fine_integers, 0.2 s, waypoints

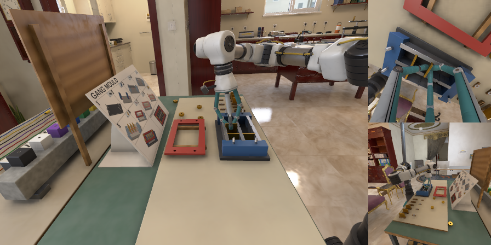R 379 -352 66, -15 7 -99, -24 -97 -3, 1, tips 0 -9 199, 4 4 198, -4 4 199. Base. Camera 605 230 417, -8 -88 -47, -99 12 -6
37885,-35185,6637,-30598,3703,2457,109,0,-934,19885,407,422,19799,-365,427,19864,0,0,0

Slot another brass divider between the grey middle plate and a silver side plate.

37934,-35210,6011,-30599,3702,2440,1307,0,679,19265,-1337,-741,18902,1409,-828,18874,-2,-4,0
